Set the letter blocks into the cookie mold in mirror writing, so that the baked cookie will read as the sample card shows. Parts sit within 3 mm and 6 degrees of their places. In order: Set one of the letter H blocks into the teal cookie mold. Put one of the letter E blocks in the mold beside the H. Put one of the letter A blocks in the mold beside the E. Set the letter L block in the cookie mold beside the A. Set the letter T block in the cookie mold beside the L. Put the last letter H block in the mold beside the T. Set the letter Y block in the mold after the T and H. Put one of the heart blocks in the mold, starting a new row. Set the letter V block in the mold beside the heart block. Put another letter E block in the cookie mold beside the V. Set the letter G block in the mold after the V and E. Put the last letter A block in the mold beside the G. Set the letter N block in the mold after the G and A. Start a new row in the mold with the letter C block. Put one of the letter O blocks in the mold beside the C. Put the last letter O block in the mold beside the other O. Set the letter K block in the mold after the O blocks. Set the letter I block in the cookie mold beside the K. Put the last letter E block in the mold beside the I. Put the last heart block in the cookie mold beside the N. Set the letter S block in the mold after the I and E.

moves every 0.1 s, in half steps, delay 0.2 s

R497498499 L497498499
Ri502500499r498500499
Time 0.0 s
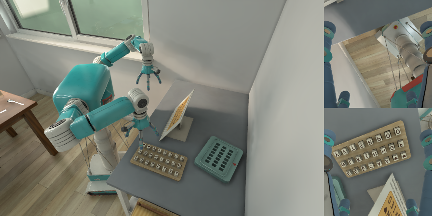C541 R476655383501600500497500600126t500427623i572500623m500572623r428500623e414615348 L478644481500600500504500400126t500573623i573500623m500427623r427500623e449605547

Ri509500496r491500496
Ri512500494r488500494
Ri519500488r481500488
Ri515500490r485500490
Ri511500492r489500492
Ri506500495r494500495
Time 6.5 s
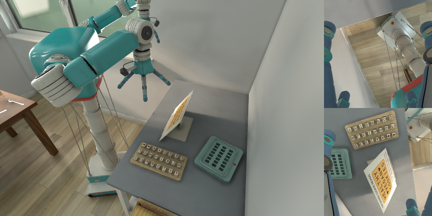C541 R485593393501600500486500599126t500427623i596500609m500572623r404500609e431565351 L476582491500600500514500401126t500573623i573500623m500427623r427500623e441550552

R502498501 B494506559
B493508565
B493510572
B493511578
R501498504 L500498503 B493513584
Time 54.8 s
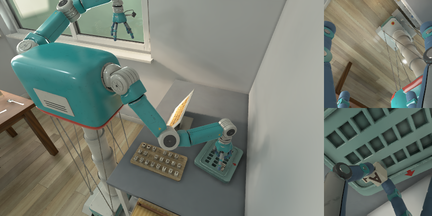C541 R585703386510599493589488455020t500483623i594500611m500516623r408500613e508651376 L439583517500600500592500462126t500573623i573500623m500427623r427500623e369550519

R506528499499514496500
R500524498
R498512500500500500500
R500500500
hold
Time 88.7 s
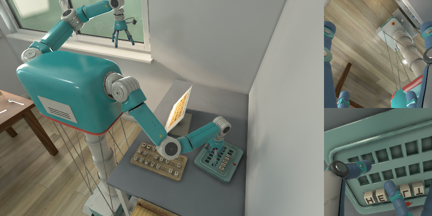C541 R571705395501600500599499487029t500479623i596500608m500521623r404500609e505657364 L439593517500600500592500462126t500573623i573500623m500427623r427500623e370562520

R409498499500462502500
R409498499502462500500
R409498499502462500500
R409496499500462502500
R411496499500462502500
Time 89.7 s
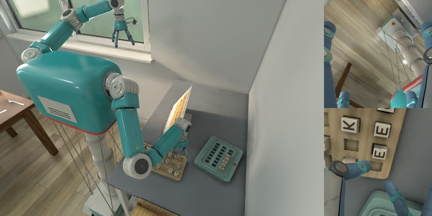C541 R522705394500600500583500555029t500479623i596500608m500521623r404500609e473653340 L439593517500600500592500462126t500573623i573500623m500427623r427500623e370562520

R413518499502462500500
R419522498502462500500
R432522498500462502500
R452524499500462502500
R470522500500464500500
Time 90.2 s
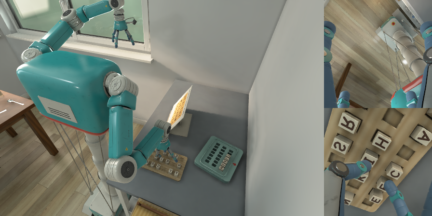C541 R497710394500600500556500583029t500479623i596500608m500521623r404500609e459645332 L439592517500600500592500462126t500573623i573500623m500427623r427500623e370562520

R484512498500478500500
hold
hold
hold
hold
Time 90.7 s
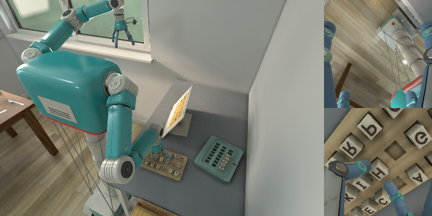C541 R491714394500600500538500592029t500479623i596500608m500521623r404500609e460643331 L439593517500600500592500462126t500573623i573500623m500427623r427500623e370562520

hold
R502498500
R502500502
hold
R500498500
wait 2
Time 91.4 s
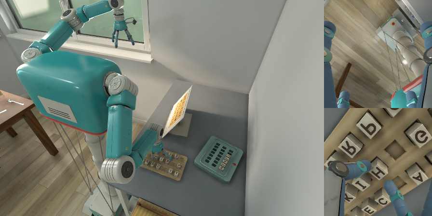C541 R492714394500600500539500592029t500479623i596500608m500521623r404500609e460643331 L439593517500600500592500462126t500573623i573500623m500427623r427500623e370562520

R498510500
R498522502
R498518502
hold
hold
hold
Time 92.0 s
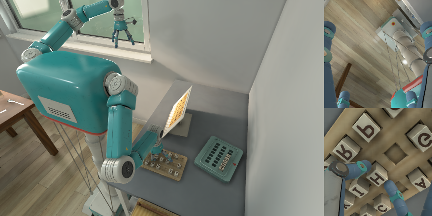C541 R491717394500600500539500592029t500479623i596500608m500521623r404500609e460644332 L439592517500600500592500462126t500573623i573500623m500427623r427500623e370562520

Rt500506500m500494500
hold
Rt500504499m500496499
Rt500502499i499500501m500496499r501500501
R500490500t500503499r502500502
R500474500i498500501
R506462499500508500500t500502499r501500501
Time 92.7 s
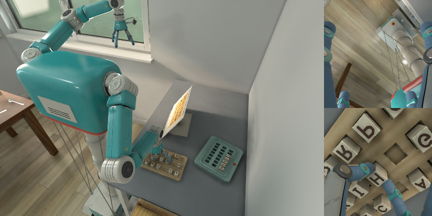C541 R491717394500600500539500592020t500484623i596500609m500517623r404500609e460644332 L439593517500600500592500462126t500573623i573500623m500427623r427500623e370562520

R516454500500524498500i499500501
R532458503501534496500i499500501
R552472504501538496500
R570482504501538496500
R584486504501538496500
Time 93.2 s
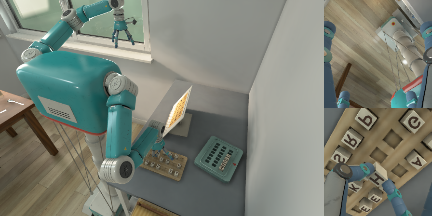C541 R496707395502600500555499584019t500484623i594500610m500517624r406500610e461645333 L439592517500600500592500462126t500573623i573500623m500427623r427500623e370562520

R592488504501538496500
R594490504501538496500
R592490506501538496500
R592490506501538496500
R594486506501536496500
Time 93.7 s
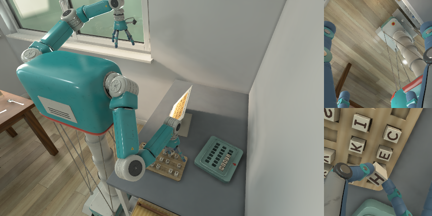C541 R517705396504600500578497562019t500484623i593500611m500517624r406500610e470652339 L439593517500600500592500462126t500573623i573500623m500427623r427500623e370562520

R592482504499536496500
R592480506499538496500
R592478506501538494500
R594476506501538494500
R594474504501538496500
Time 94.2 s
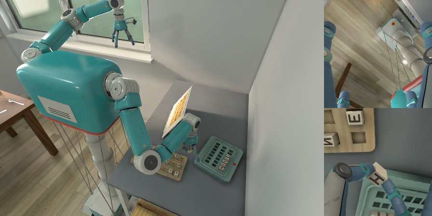C541 R542701397507600498595494531019t500484623i593500611m500517624r406500610e486657349 L439593517500600500592500462126t500573623i573500623m500427623r427500623e370562520

R594474504499538496500
R592474506499538496500
R592474506501538496500
R592474506501538494500
R592476504499538494500
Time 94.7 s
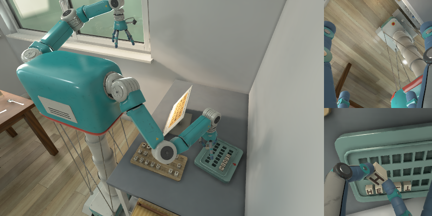C541 R567695399509600496600491496019t500484623i593500611m500517624r406500610e503657362 L439593517500600500592500462126t500573623i573500623m500427623r427500623e370562520

R592478504501536496500
R586480505501536496500
R576484503499538494500
R560494503499538494500
R540506502501538494500
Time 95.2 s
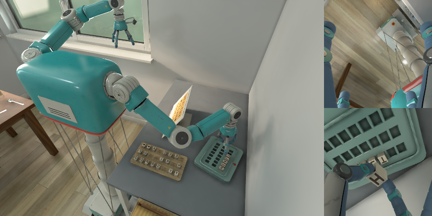C541 R592689400510599494592489462019t500484623i593500611m500517624r406500610e520649377 L439593517500600500592500462126t500573623i573500623m500427623r427500623e370562520

R522510501501530496500
R508506499
hold
hold
hold
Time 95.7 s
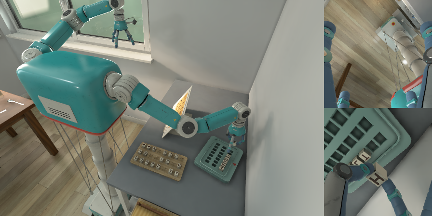C541 R602690401511599491577486438019t500484623i593500611m500517624r406500610e527644386 L439593517500600500592500462126t500573623i573500623m500427623r427500623e370562520

hold
hold
R500506498e499512506 L500508498e500512502
R500522498e499530508 L500524498e502528502
R498540500e499544508 L500540500e500544502
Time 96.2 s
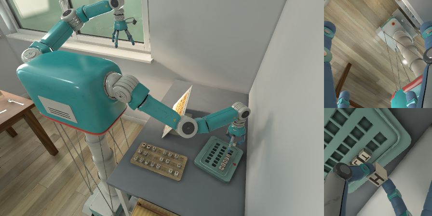C541 R602691401511599491578486439019t500484623i593500611m500517624r406500610e526644386 L439593517500600500592500462126t500573623i573500623m500427623r427500623e370562520

R498550500e497550508 L500548500e499550504
R500548500e499548508 L498546498e499548504
R500544498e499546506 L498544498e500546502
R500538498e499546504 L498540498e500544502
R500528500e499544504 L498528498e502538498
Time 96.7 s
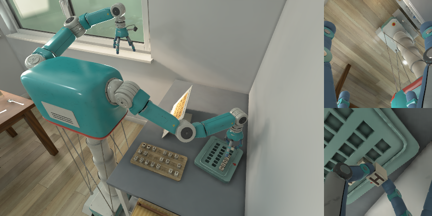C541 R602701401511599491578486439019t500484623i593500611m500517624r406500610e526655388 L439603517500600500592500462126t500573623i573500623m500427623r427500623e370573521

R500512500e499530504 L498512498e503524496
hold
L500496498
hold
hold
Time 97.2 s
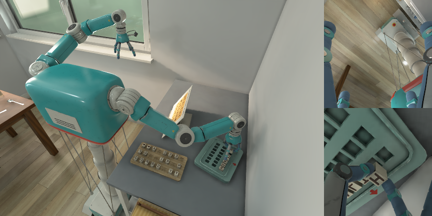C541 R602708401511599491578486439019t500484623i593500611m500517624r406500610e526664389 L439610517500600500592500462126t500573623i573500623m500427623r427500623e370581520

R496510497
R495520495
R497516495
R498504498
R498498498500500498500
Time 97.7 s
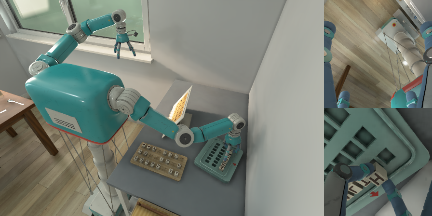C541 R602710401511599491578486439019t500484623i593500611m500517624r406500610e525664389 L439610517500600500592500462126t500573623i573500623m500427623r427500623e370581520

hold
hold
R500504498
R498508498
R496508499502500502500
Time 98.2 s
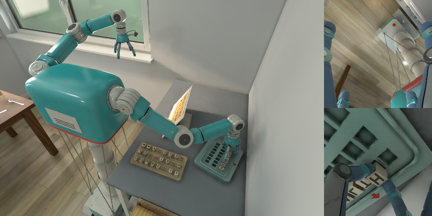C541 R601711400512599491578485439019t500484623i593500611m500517624r406500610e525665388 L439610517500600500592500462126t500573623i573500623m500427623r427500623e370581520

R496504499503500505500
R502504498510500514500
R507506495515500520500
R505504495512500514500m500496498
hold
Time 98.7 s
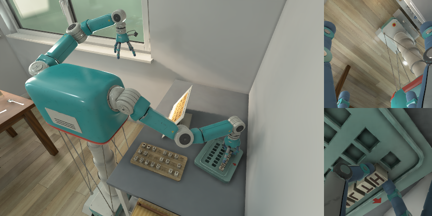C541 R601713400507600494578491438019t500484623i593500611m500517624r406500610e526664389 L439610517500600500592500462126t500573623i573500623m500427623r427500623e370581520

hold
Rm500497499
hold
R500498500
Rt500501500m500498499
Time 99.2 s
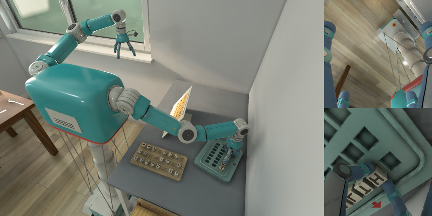C541 R602714400501600500579499438019t500484623i593500611m500516623r406500610e529659391 L439610517500600500592500462126t500573623i573500623m500427623r427500623e370581520

Rt500499500m500499500
Rt500498500m500501500
Rt500497500m500503500
Rt500497500m500504500
hold
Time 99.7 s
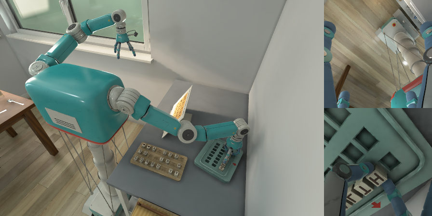C541 R602714400501600499579499438022t500482623i593500611m500517624r406500610e529659391 L439610517500600500592500462126t500573623i573500623m500427623r427500623e370581520

Ri502500498m500502500r499500499
Ri503500498
R498488498
R498472498r498500498
R494462497500492500500i501500499
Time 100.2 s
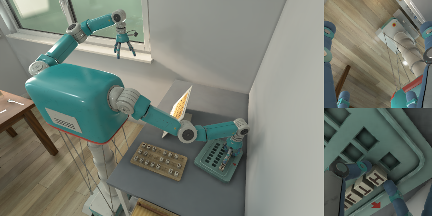C541 R602714400501600499579499438027t500480623i595500610m500520624r406500610e529659391 L439610517500600500592500462126t500573623i573500623m500427623r427500623e370581520

R488464496500478500500
R475472490500466502500r497500497
R460480484500462502500
R446486480502462502500
R437492476502462500500r498500498
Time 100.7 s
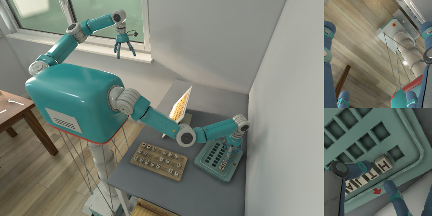C541 R598706398501600499588499453028t500480623i596500608m500520624r406500610e527661387 L439610517500600500592500462126t500573623i573500623m500427623r427500623e370581520

R431496472500462500500e449530436
R431498472500462502500e451512422
R431498472500462502500e454496414
R429500471502464502500e452486412
R429500473502464502500r498500498e454476414
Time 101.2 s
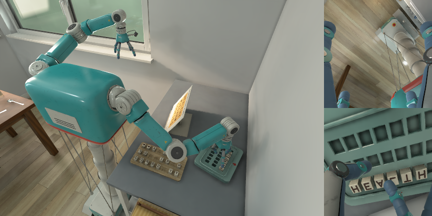C541 R579705391501600499600498491028t500480623i596500608m500520624r406500611e513668365 L439610517500600500592500462126t500573623i573500623m500427623r427500623e370581520

R429498473502462502500e456466417
R429498473502462502500e455458421
R431498474502462502500r498500498e451464432
R431498474502462502500
R431498474500464500500
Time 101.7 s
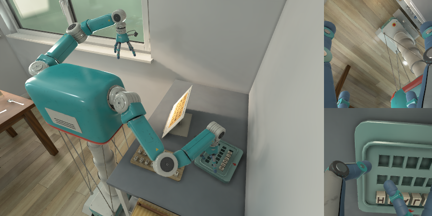C541 R562705385501600500598499522028t500480623i596500608m500520624r407500612e503661347 L439610517500600500592500462126t500573623i573500623m500427623r427500623e370581520

R431498474500464500500r498500498
R431496472500462502500
R431498472502462502500r498500498e436492468
R429502473502462500500r498500498e431496474
R429508473500462500500
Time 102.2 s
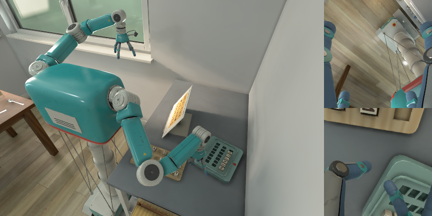C541 R544705378501600500584500554028t500480623i596500608m500520624r409500613e488656334 L439610517500600500592500462126t500573623i573500623m500427623r427500623e370581520

R431514474500462502500r497500497e431486476
R435520476502462502500e427504491
R442524479502464500500e429512500
R454524483500464500500e441518505
R470524487500462500500e458516508
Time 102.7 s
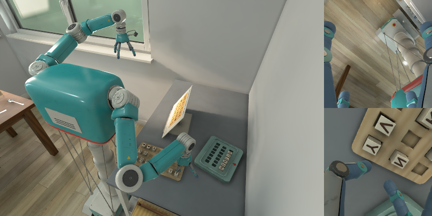C541 R526709371500600501560499580028t500480623i596500608m500520624r410500614e468654328 L439610517500600500592500462126t500573623i573500623m500427623r427500623e370580520

R483518493500470502500e476514509
R494508497500486502500e491508505
R500500500500496500500
R500498500
hold
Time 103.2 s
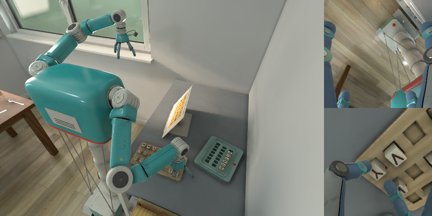C541 R520714369500600500539500592028t500480623i596500608m500520624r410500614e458658330 L439610517500600500592500462126t500573623i573500623m500427623r427500623e370580520

R498500498
R501504496
R501510496
R498514498
R498512500
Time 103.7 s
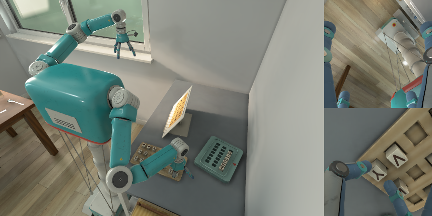C541 R520715369500600500539500592028t500480623i596500608m500520624r410500614e458658330 L439610517500600500592500462126t500573623i573500623m500427623r427500623e370581520

hold
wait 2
Rt500505500m500494500r494500494
hold
Rt500502499m500497499
Rt500502499i498500502m500497498r496500496
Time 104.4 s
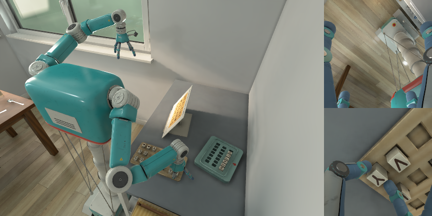C541 R520717369500600500539500592026t500480623i596500608m500520624r410500614e458659330 L439610517500600500592500462126t500573623i573500623m500427623r427500623e370581520

R500490500t500503499i497500502m500496498r497500497
R500476500i497500503m500497499
R504462501500508500500r497500498
R512452504500524498500i499500501
R525452510501534496500i499500500
